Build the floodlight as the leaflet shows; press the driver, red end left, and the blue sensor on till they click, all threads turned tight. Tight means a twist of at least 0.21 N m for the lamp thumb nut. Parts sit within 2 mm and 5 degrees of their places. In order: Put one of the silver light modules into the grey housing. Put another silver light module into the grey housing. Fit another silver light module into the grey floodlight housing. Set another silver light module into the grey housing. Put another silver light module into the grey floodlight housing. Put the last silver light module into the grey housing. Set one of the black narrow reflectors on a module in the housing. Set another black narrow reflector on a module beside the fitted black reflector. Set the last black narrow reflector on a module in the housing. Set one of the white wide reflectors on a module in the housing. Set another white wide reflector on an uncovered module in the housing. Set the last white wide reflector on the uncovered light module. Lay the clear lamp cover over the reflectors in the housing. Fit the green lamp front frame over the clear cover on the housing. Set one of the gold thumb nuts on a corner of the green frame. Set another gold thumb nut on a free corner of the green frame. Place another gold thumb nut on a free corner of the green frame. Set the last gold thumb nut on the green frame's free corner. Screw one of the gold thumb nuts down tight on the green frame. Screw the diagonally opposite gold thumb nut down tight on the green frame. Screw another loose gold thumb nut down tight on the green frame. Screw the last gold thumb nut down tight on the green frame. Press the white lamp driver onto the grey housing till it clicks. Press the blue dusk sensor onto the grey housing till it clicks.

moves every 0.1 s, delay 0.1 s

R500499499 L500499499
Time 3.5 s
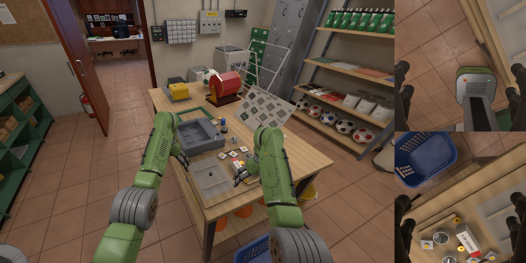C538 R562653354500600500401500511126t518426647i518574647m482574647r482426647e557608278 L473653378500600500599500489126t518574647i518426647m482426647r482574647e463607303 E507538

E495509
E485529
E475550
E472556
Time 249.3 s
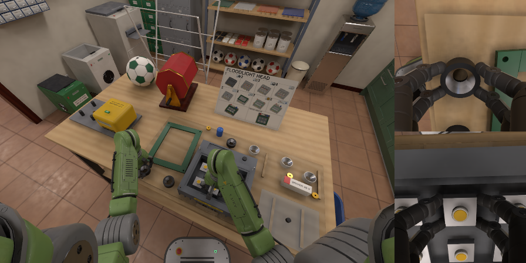C552 R522683312500600500409500541039t519473646i518527646m482527646r482473646e553636244 L436690339500600501540500591036t519526646i518474646m482474646r482526646e451631263 E500552

Ri498480494m498477492r498522493 L501483499t500495499i500509498m500507499r500492499
Ri498480494m498477492r498522493 L501475499i500508498m500506499r500493499
Ri498480494m498477492r498522493 L500472499r500492498
Ri498480494m498477492r498522493 L500478499t499494498i500509497m500507498r500491497
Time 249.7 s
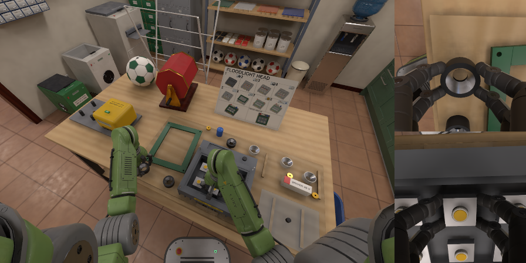C552 R522683312500600500409500541039t519473646i518527646m482527646r482473646e553636244 L437685339500600501541499591036t519526646i518474646m482474646r482527646e451629262 E500552

Ri498480494m498477492r498522493e500501500 L500489499i500510497m500508498e500491502
Ri498480494m498477492r498522493 Lt500495498i500508498m500506498r500493498
Ri498480494m498477492r498522493 Lt500496499i500507499m500505499r500494499
Ri498480494m498477492r498522493 Lt500495499i500508498m500507498r500492498
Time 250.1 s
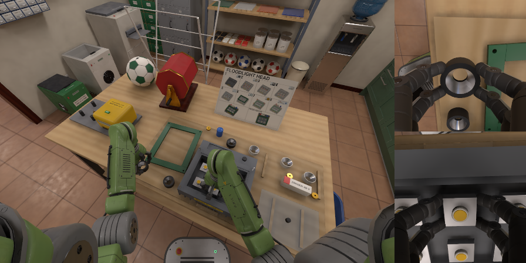C552 R522683312500600500409500541039t519473646i518527646m482527646r482473646e553636244 L436680339500600501541500591036t519526646i518474646m482473646r482527646e451626263 E500552

Rt500507498i499490498m499488497r499512497 Lt500494498i500510497m500509498r500490497
Rt500499500i500499500m500499500r500501500
Ri500501500m500501500r500499500 Lm500508498r500491498
Rt500499500i500501500m500501500r500499500 Lm500509498
Rt500499500i500502500m500502500r500499500 Lt500494499i500511498r500490498
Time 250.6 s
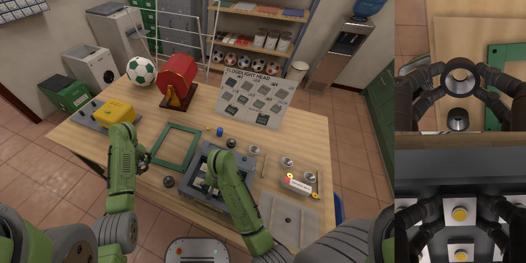C552 R522683312500600500409500541042t519471646i518529647m482529646r482471646e553636244 L436680339500600500541500591036t519526646i518474646m482474646r482526646e451626263 E500552

Rt500498500i500503500m500502500r500498500 Lt500493499
Rt500494500i500507500m500506500r500494500 Li500511497
Rt500495500i500505500r500493500
Rr500493500 Lt499494498i500510497m500508498r500491498
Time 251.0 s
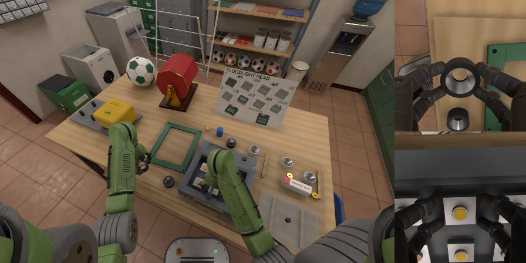C552 R522683312500600500409500541048t519468646i518532647m482531646r482469646e553636244 L436680339500600500540500591036t519526646i518474646m482474646r482526646e451626263 E500552

Lt499495499i500508498m500506499r500492498
Lr500493498
Lt500496499i500507498
Rr500501500 Lm500506499
R501499499 Lm500505499r500494499
R501494499r500502500 L504498499
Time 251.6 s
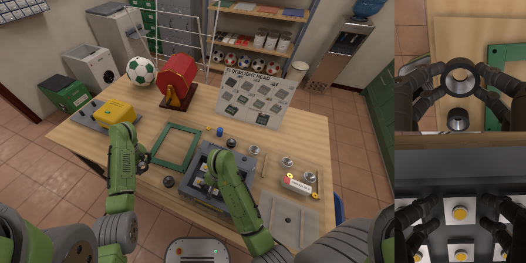C552 R522683312500600500409500541054t519465646i518535646m482535646r482463646e553636244 L436680339500600500540500591036t519526646i518474646m482473646r482527646e451626263 E500552

R501488500 L512496499
R503481507t500501500i500498500m500498500r500502500 L524491499
R508476516t500505500i500492499m500493499r500507500 L537486499
R513476528t500501500i500498500m500498500r500502500 L548483498
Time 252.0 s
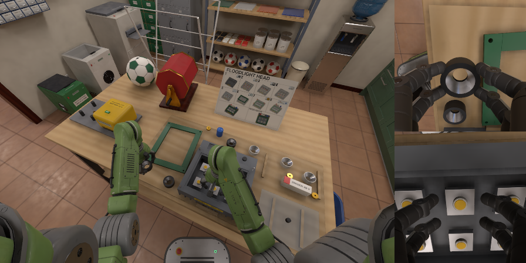C552 R523677314499600500409500541053t519465646i518534646m482534646r482465646e553635245 L443677339500600501540500591036t519526646i518474646m482473646r482527646e452626263 E500552

R518481540i500502500m500502500 L553483498m501506498r501493498
R521486548 L555482499t500494498i501509498m501507498r501491498
R523489550r500498500 L555481499499500499500t500493498i501510497m501509498r501490497
R523493550501500499500 L555482499i501511497r501489497
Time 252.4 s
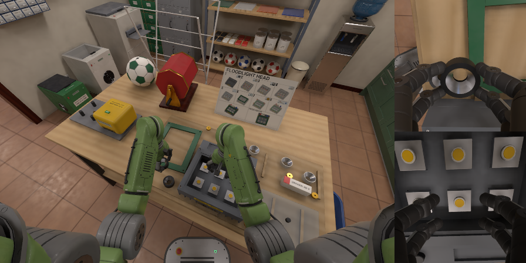C552 R529671329499600499409500541051t519466646i518533646m482534646r482467646e549629259 L462671339499600501540500591036t519526646i518474646m482474646r482527646e456624263 E500552

R523497550 L555483498t500493498i501512497m501510498
R522499551 L555487498r501489497
R523501551 L556491498
R523505550 L556497498i501512497r501489497
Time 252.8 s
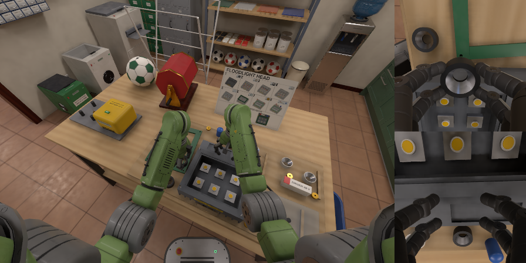C552 R540669353500600498409501541052t519466646i518534646m482534646r482465646e549626277 L488664338499600500540500591036t519526646i518474646m482474646r482526646e462621267 E500552

R522510549 L555501498
R519517545 L547509498
R517524539 L534518499
R512524529 L519522499
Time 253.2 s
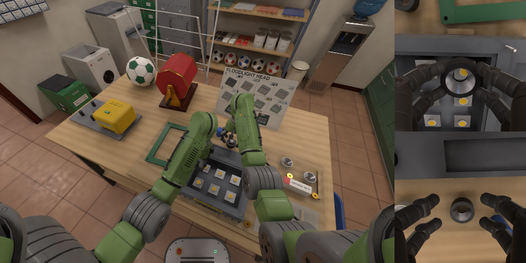C552 R549675373500600498409501541052t519466646i518534646m482534646r482465646e550621295 L509667337499600500540501591036t519526646i518474646m482474646r482526646e470621272 E500552

R507519518 L507519499t499493498i501511497r501489497
R503511508 L501513498
R500505502 Lt499495499i501509498m501507498r501492498
Lt500496499i501507499m501505499r501494499
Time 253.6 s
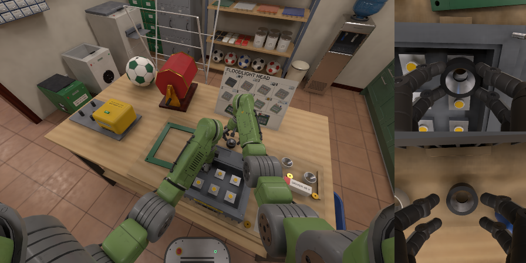C552 R552682380500600499409501541052t519466646i518534646m482534646r482465646e552619303 L513674337500600500540501591036t518526646i518474646m482474646r482526646e473625273 E500552

Li501507499m501505499r501494499
L499500500m501506499r501494499
Li501507498m501506498r501493498
hold
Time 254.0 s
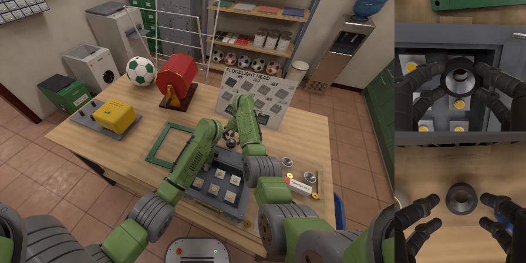C552 R552682381500600500409500541052t519466646i518534646m482534646r482465646e552620303 L513674337500600500540500591036t519526646i518474647m482473646r482527646e472625273 E500552

R498499498 L498500499
L498500499
hold
R499499499 Li501508498m501507499r501493498
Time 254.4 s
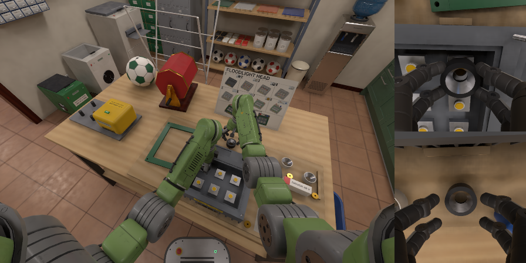C552 R552682380500600500409500541052t519466646i518534646m482534646r482465646e552620303 L513674338500600500540500591036t519526646i518474646m482473646r482526646e472625273 E500552

Lt500495499i501508498m501507499r501493498
R500500499 Li501508498m501507499r501492498
R500504499 L499501499i501508498m501507499r501493499
R499508499 L499503499i501508498m501506499r501493499
R499512500 L499505499
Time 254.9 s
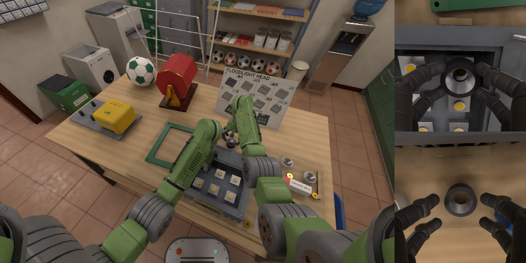C552 R551684380500600500409500541052t519466646i518534646m482534646r482465646e552620303 L513674338500600500541500591036t519526646i518474646m482474646r482527646e472626273 E500552

R499515500 L499506499i501507498m501506498r501493498
R500514499 L499506500t499496499i501507499m501505499r501494499
R500511499 L499505500i501506499m501505499r501494499
R500506498 Li501506499m501505499r501494499
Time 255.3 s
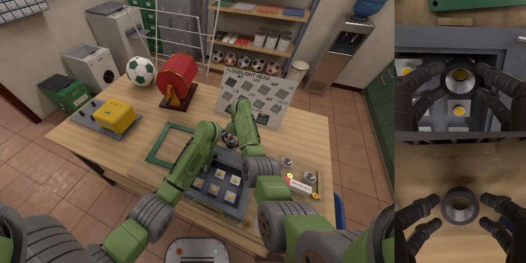C552 R551690381500600499409500541052t519466646i518534646m482534646r482465646e552621304 L512677338500600500540500591036t518526646i518474646m482473646r482527646e472627273 E500552

Li501506498m501505498r501494498
Lt500497499i501506498m501505498r501495498
R499499499t500502500i500498500m500498500r500502500 Li501506499m501505499r501495499
Rt500504500i500495500m500496500r500504500 L500500499t500496499i501507499m501506499r501494499
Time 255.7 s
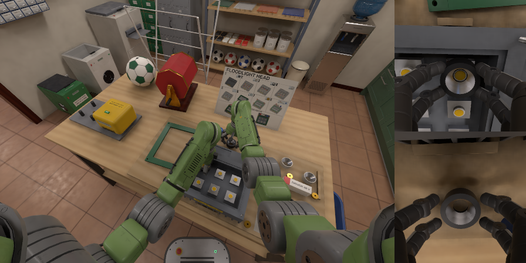C552 R551691381500600500409500541052t519466646i518534646m482534646r482465646e552622303 L512678338500600500540500591037t518526646i518474646m482473646r482526646e472627273 E500552

Rm500496500r500504500 Lt500494499i501509498m501508499r501491498
Rt500504500i500495500m500496500r500504500 Lt500494498i501510497m501508498r501491497
Rt500504500i500495500m500496500r500504500 L499499499i501509497m501508498r501491498
Rt500504500m500496500r500504500 Lt500495499i501508498m501507499r501493499
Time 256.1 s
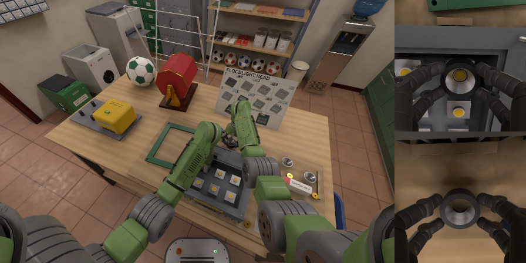C552 R551691381500600500409500541044t519470646i518530646m482531646r482469646e552622303 L513678338500600500540500591036t519526646i518474646m482473646r482526646e472627273 E500552

Rt500505500i500492499m500493499r500508499
Rt500515495i500477492m500477493r500523493 Li501509498m501507498r501491498
Rt499524490i500465484m500465485r500535485
Rt499516494i500476491m500474491r500526491 Li501507498m501506498r501492498
